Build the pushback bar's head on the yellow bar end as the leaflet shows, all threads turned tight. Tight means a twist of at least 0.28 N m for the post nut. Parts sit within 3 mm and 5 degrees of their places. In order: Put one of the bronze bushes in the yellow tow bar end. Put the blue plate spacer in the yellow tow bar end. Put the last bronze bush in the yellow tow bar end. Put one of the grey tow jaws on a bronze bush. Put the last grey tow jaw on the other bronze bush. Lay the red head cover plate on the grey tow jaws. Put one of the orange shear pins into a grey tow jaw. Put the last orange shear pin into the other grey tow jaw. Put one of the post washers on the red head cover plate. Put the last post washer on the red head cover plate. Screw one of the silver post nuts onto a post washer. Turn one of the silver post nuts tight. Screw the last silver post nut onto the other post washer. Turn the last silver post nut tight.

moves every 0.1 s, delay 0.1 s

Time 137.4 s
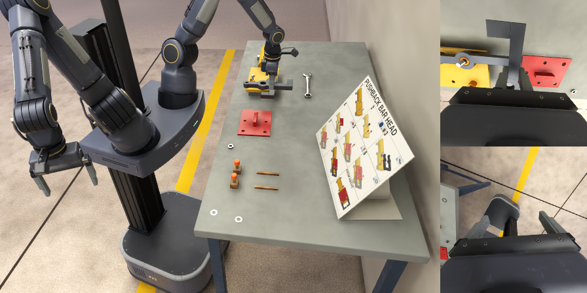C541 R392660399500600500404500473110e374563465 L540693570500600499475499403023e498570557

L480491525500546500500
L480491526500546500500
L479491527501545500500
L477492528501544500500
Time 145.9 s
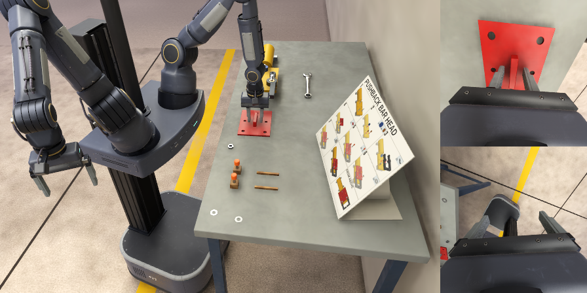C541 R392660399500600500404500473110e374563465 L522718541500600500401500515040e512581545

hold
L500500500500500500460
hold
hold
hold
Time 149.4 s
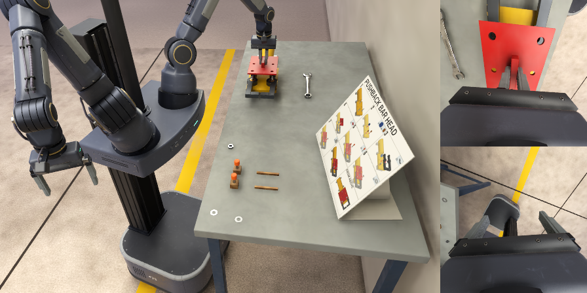C541 R392660400500600500404500473110e374563465 L537692619500600500401500516014e496576584

L499500499
L499499499
L499498499
L499497499
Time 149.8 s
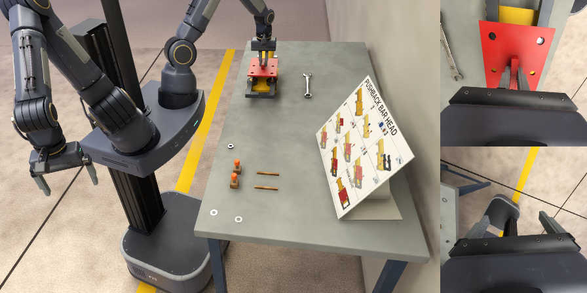C541 R392660400500600500404500473110e374563465 L537695619500600500401500516014e497577585

L499497500
L499497499
L499497499
L499497499
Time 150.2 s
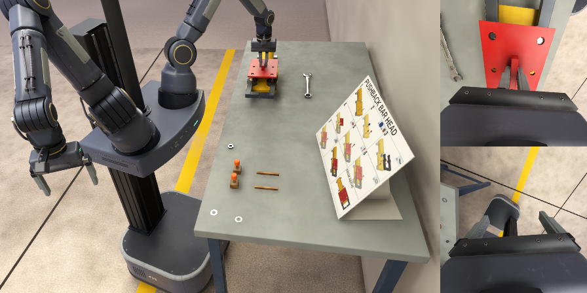C541 R392660400500600500404500473110e374563465 L537696619500600500401500516014e498578585

L499497500
L499499500
L499500499
L498500499
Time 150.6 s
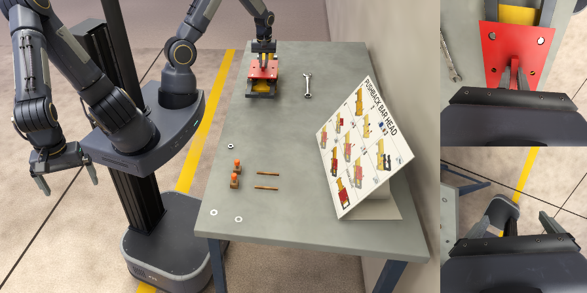C541 R392660400500600500404500473110e374563465 L537697619500600500401500516014e498579586

L498499499
L498498499
L499498499
L499497500
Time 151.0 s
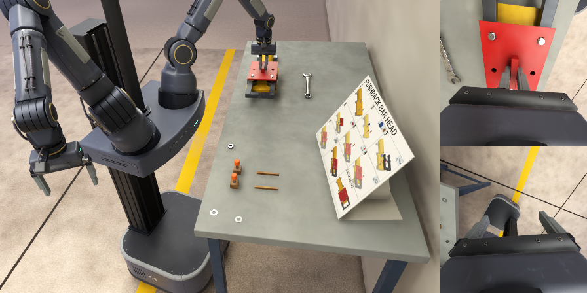C541 R392660400500600500404500473110e374563465 L537699619500600500401500516014e499580586

L499497500
hold
L499497499
L499497499
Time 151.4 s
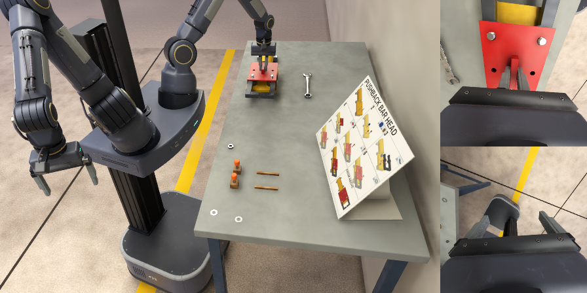C541 R392660400500600500404500473110e374563465 L536700619500600500401500516014e500580586

L499497499
L499497499
L499497499
hold
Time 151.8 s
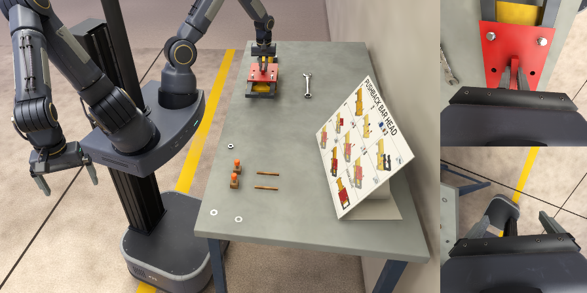C541 R392660400500600500404500473110e374563465 L537701619500600500401500516014e501581587

hold
hold
L499495499500500500526
L499499499
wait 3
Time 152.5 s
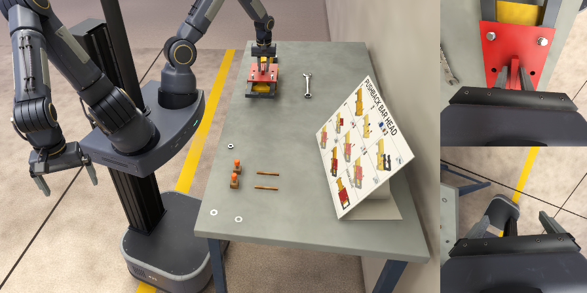C541 R392660399500600500404500473110e374563465 L537701619500600500401500516034e501581587

hold
hold
L499493499
L499482499
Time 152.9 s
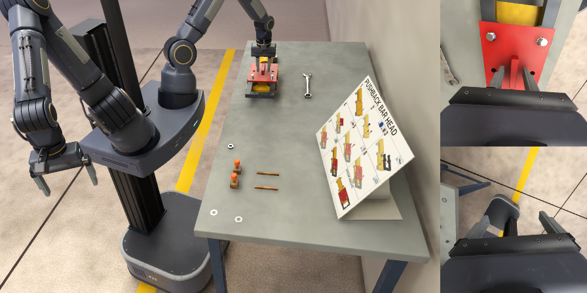C541 R392660400500600500404500473110e374563465 L536701619500600500401500516040e501581587

L499472497500501500500
L497467494500502500500
L494472481500505500500
L490481463500507500500
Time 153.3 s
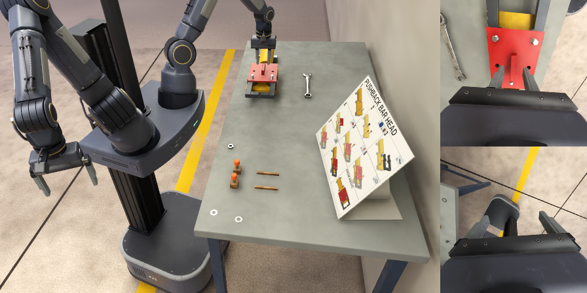C541 R392660400500600500404500473110e374563465 L536690617500600500402500519040e495575584

L487490448500510500500
L485497441500513500500
L485501438500516500500
L485504437500517500500
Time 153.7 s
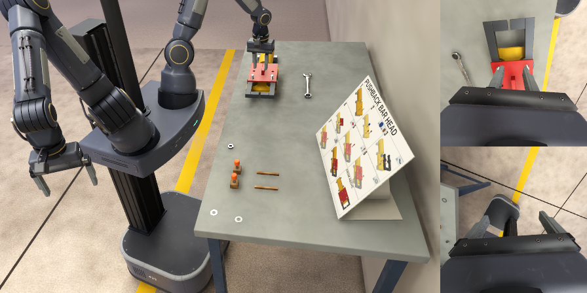C541 R392660399500600500404500473110e374563465 L531686594500600500406500535040e485567578

L484505438500518501500
L484505437500519501500
L484504437499520500500
L484504437499521500500e506498481
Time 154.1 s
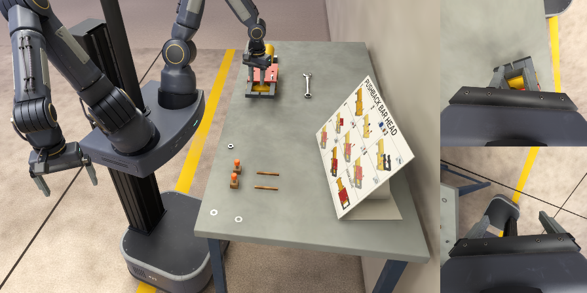C541 R392660399500600500404500473110e374563465 L524688566500600501420499560040e482564573

L484505438499521500500
L485505438500521500500
L485505439500522500500
L484505437499523500500
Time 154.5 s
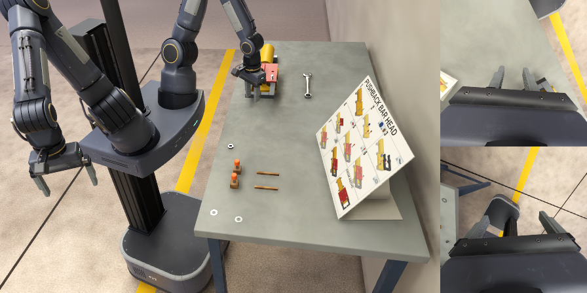C541 R392660399500600500404500473110e374563465 L518691539500600501443499582040e486564564

L484504440499521501500
L484504437499521501500
L485505438499521500500
L485505438499521500500e507510457
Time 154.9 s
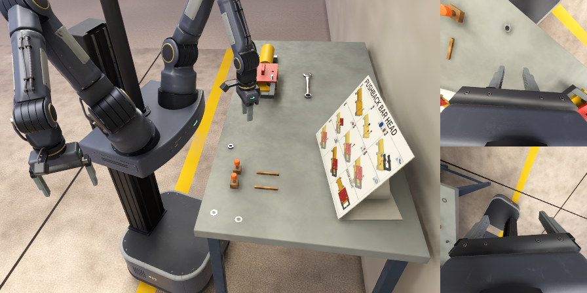C541 R392660399500600500404500473110e374563465 L512693512500600501473499596040e492566549

L485505439500519500500
L484504438500518500500
L484504438499518500500
L485505439499516500500
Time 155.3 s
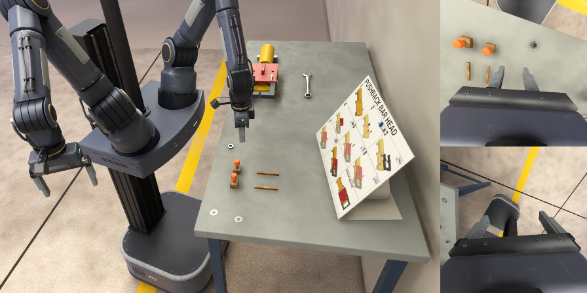C541 R392660399500600500404500473110e374563465 L505695484500600501502499600040e495571529

L485505441499514500500
L486504443499512500500
L489503455499509500500
L492502468499506500500e495512479
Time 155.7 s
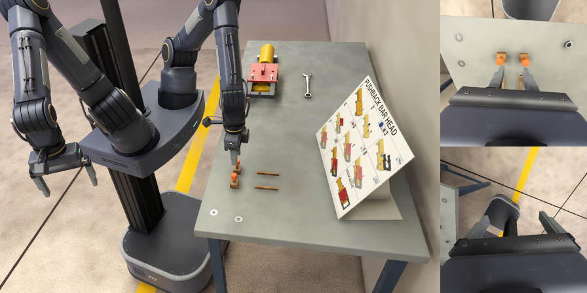C541 R392660399500600500404500473110e374563465 L499697459500600501523499597040e496580513

L495501483
L498499494500501500500
hold
hold
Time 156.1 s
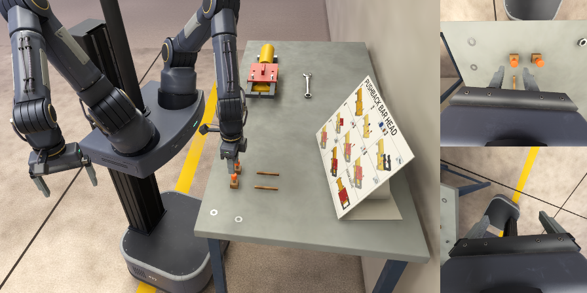C541 R392660399500600500404500473110e374564465 L498698452500600501527499596040e494583506

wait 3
L500500502
hold
L500499502
hold
hold
L499509501
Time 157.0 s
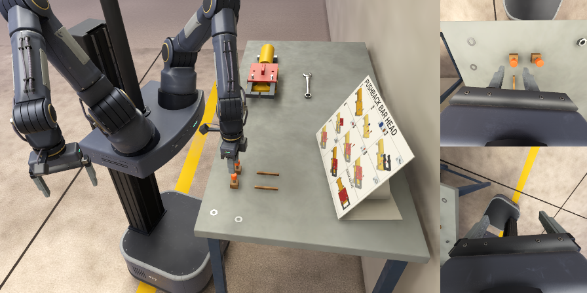C541 R392660399500600500404500473110e374564465 L498698452500600501526499596040e494583507

L499519502
L499524502499500500500
L499523502
L499517501
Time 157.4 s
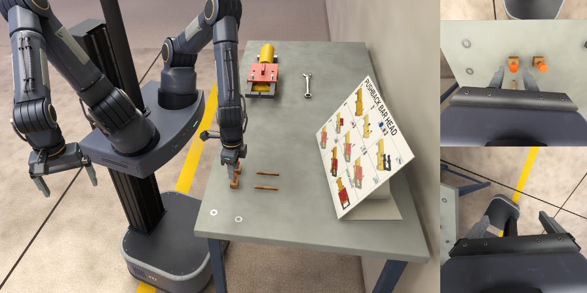C541 R392660399500600500404500473110e374564465 L498706452500600500527500596040e495587503

L500511501
hold
L500500501
hold
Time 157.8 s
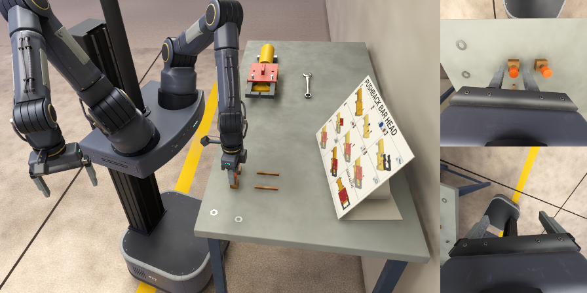C541 R392660399500600500404500473110e374564465 L497710452500600500526500596040e496590501

hold
hold
L500500501500500500460
hold
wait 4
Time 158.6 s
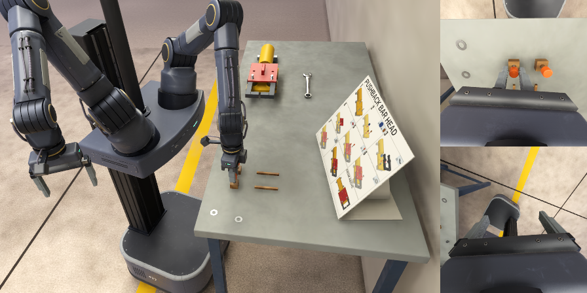C541 R392660399500600500404500473110e374564465 L498710452500600500526500596019e496590501

hold
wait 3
L499488502
L500476502
L501466504500498500500
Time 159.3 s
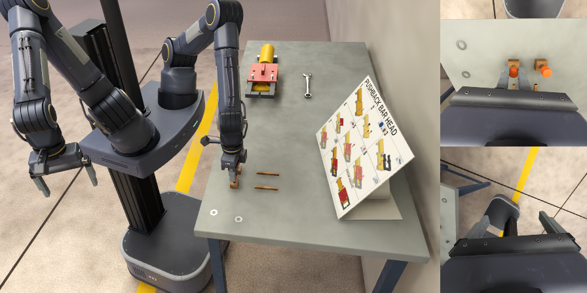C541 R392660399500600500404500473110e374564465 L497709452500600500526500596019e496589501

L503464511500495500500
L507469526500490500500
L513477542500485500500
L516484553500480500500e496476538
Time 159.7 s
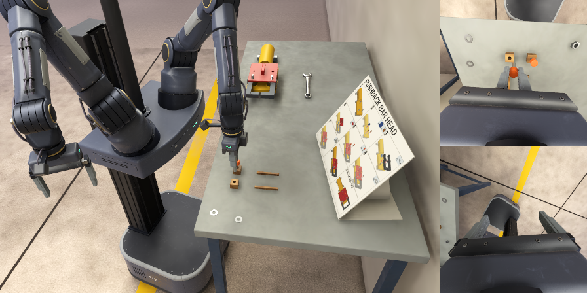C541 R392660399500600500404500473110e374564465 L499694458500600500518500598019e494579512

L518488560500476500500e494477540
L518491560500473500500e495481539
L519493560501471500500e495485538
L519494559501470500500e493487537
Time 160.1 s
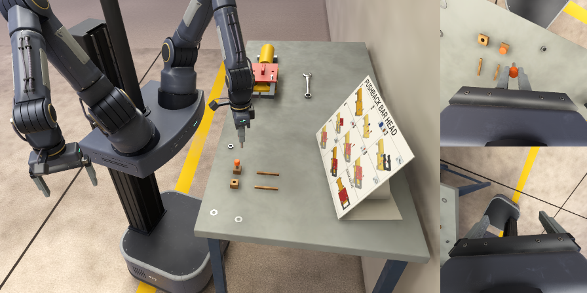C541 R392660399500600500404500473110e374563465 L507689482500600499483501599019e492569530

L518494558500469500500e491489536
L518493559500467500500e490490535
L518493558501467500500e490492533
L518494557501466500500e489494531
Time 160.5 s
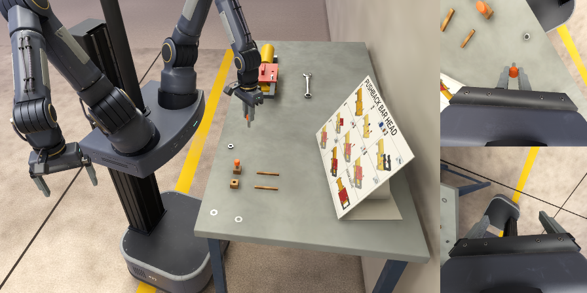C541 R392660399500600500404500473110e374563465 L514686507500600499440501580019e489564546

L518494557500465500500e489496528
L518494558500465500500
L518494556501465500500
L518494555501465500500
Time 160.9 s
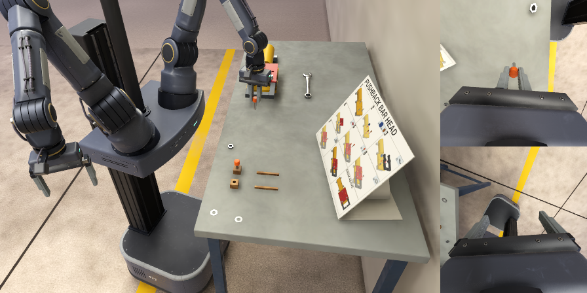C541 R392660399500600500404500473110e374563465 L522684532500600499408500539019e484562559

L518494556500465500500
L518494557500466500500
L518494558501466500500
L518493557501467500500
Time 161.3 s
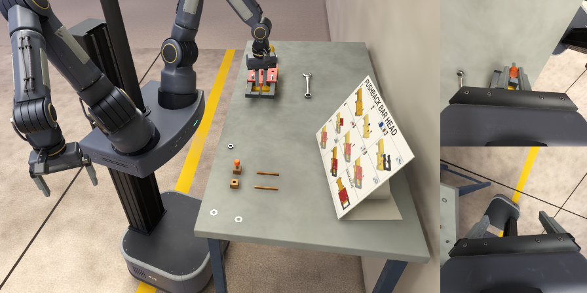C541 R392660399500600500404500473110e374563465 L529681557500600499401500487019e481562567

L519493559501467500500
L518494558501470500500
L518494559500471500500
L519495559500473500500
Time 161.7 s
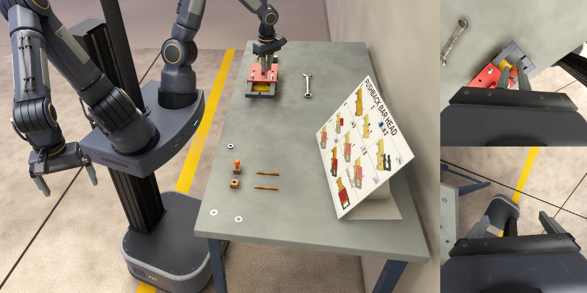C541 R392660399500600500404500473110e374563465 L537679582500600500419500442019e484564569

L519496559501475499500e526515503
L518500556501478499500
L516505550500482500500
L511514536500487500500
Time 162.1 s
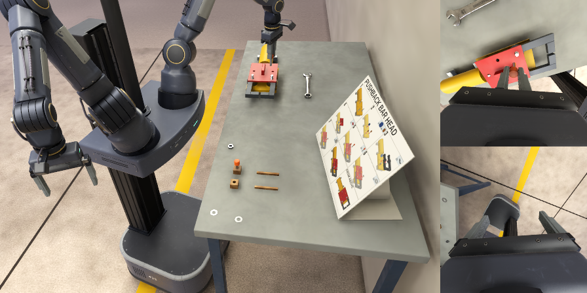C541 R392660399500600500404500473110e374563465 L545678608500600500446500416019e495570572

L506522520501492500500
L502524508501497499500
L500522502
L499513499
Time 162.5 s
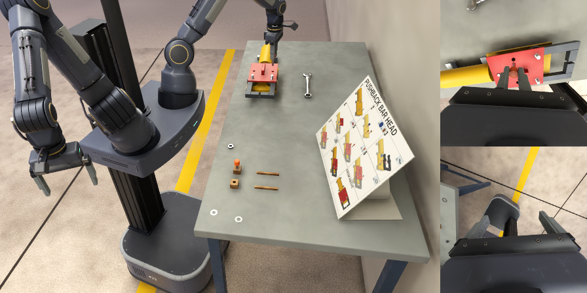C541 R392660400500600500404500473110e374563465 L548686619500600500458500409019e504579576

L499504499
hold
hold
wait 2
L499498498
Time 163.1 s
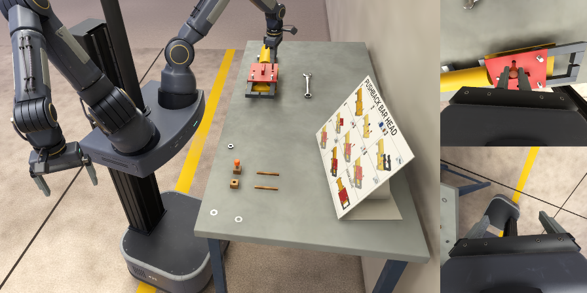C541 R392660400500600500404500473110e374563465 L548690619500600500458500409019e506580577

hold
L499499498
hold
hold
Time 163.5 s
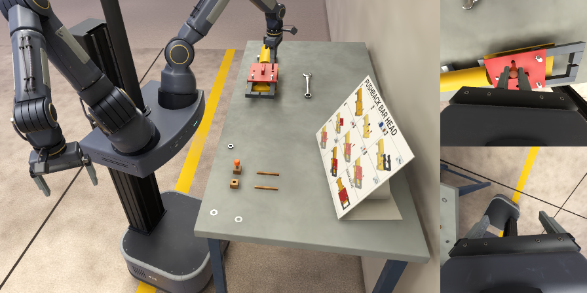C541 R392660400500600500404500473110e374563465 L548690618500600500458500409019e505580576

hold
L499500501
L500503501
L500504500
L499504500
L499503500
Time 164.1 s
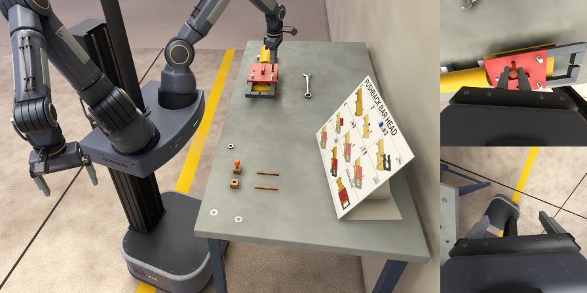C541 R392660400500600500404500473110e374563465 L548691618500600500458500409019e506581577

L499503500
L499503500
L499503500
L499503500
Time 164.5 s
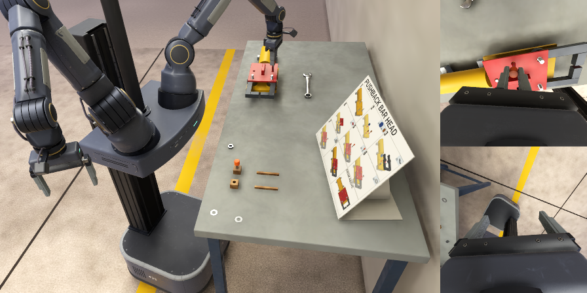C541 R392660400500600500404500473110e374563465 L548693618500600500458500409019e507582577

L499503499
L499502499
L500502499
L500502500
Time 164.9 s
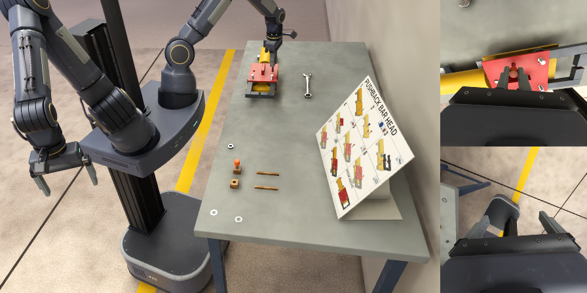C541 R392660400500600500404500473110e374563465 L548694619500600500458500409019e508582577

L499503500
L499504500
L499505499
L499505499
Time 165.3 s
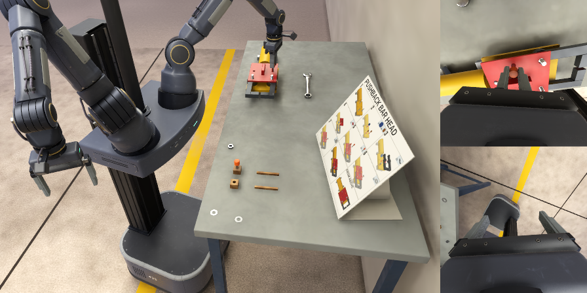C541 R392660400500600500404500473110e374563465 L548696619500600500458500409019e508583578

L499505500
L500505500
L500503500
L499502500
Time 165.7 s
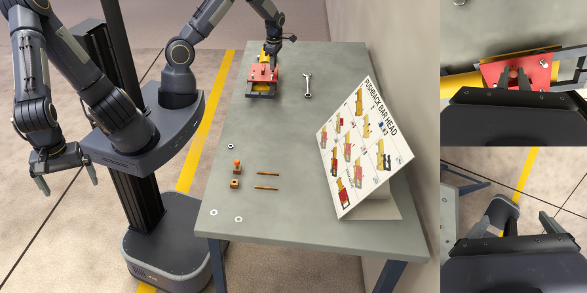C541 R392660400500600500404500473110e374563465 L548699618500600500458500409019e510585578

L499502500
L499503499
L499504499
L499504500
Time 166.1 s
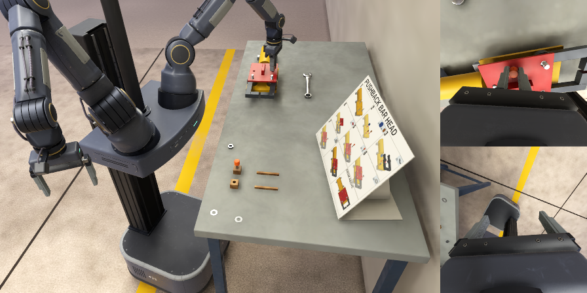C541 R392660400500600500404500473110e374563465 L548700618500600500458500409019e510586578

L500504500
L500503500
hold
hold
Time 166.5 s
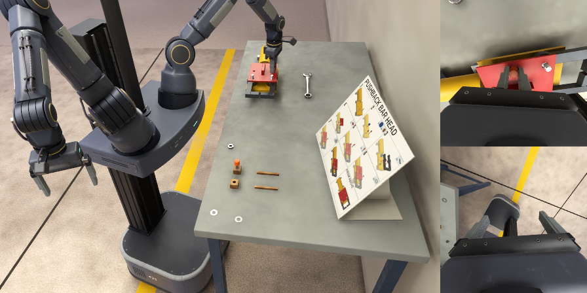C541 R392660400500600500404500473110e374563465 L548702618500600500458500409019e511587579

hold
L499499500500500500522
hold
hold
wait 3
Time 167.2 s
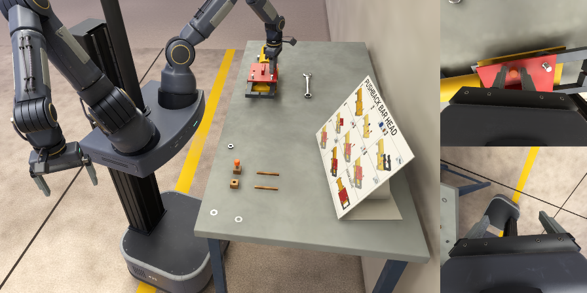C541 R392660400500600500404500473110e374563465 L548702619500600500458500409038e511587579

L499493499
L499483499
L499473498
L497466494500501500500
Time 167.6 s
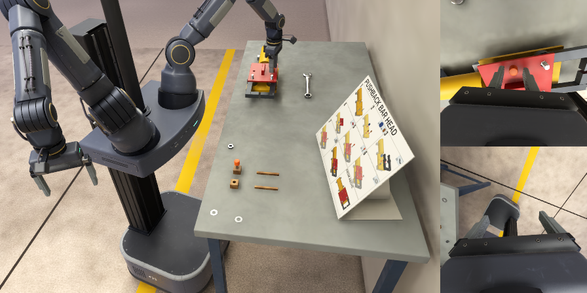C541 R392660400500600500404500473110e374563465 L548699618500600500458500409041e509585578

L493470483500504500500
L488479466500508500500e479477483
L484489452500512501500e479478481
L481496442500515500500e477479483
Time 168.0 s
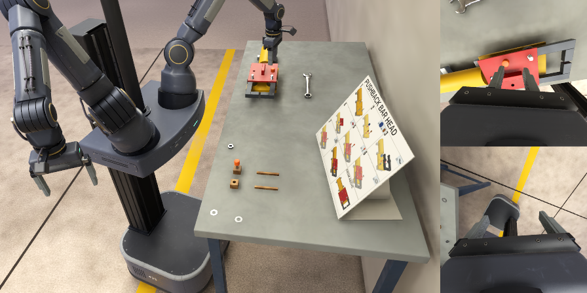C541 R392660400500600500404500473110e374563465 L545687611500600500453500412041e501575573

L479501440500517500500
L478504439500518500500
L479505439499520500500
L479505439499522501500
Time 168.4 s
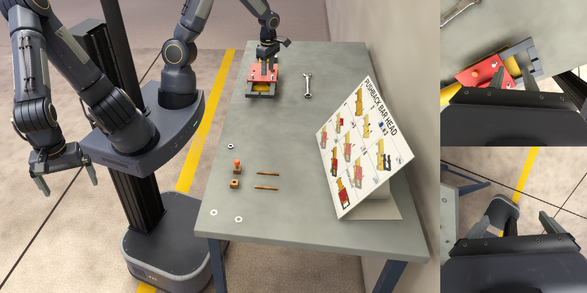C541 R392660399500600500404500473110e374563465 L537687585500600501432501426041e492567566

L480505440500522501500
L480505440500522500500
L480505440500523500500
L479505440499524500500e499498474
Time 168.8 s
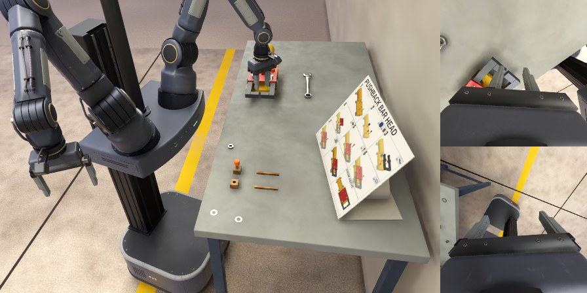C541 R392660399500600500404500473110e374563465 L529689558500600501412500453041e488564560

L479505440499524500500
L480505440500523500500
L479505439500523501500
L480505440499523501500
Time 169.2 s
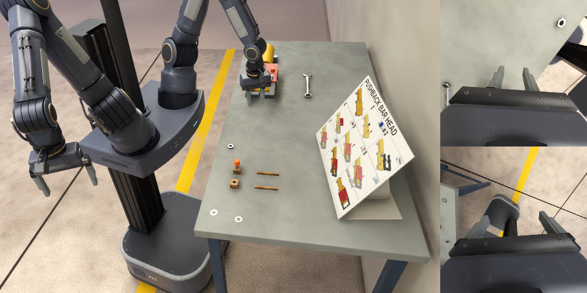C541 R392660399500600500404500473110e374563465 L520692531500600501401500487041e488564547

L480505441499522500500
L480505440499521500500
L480504439499520500500
L480505440499518500500
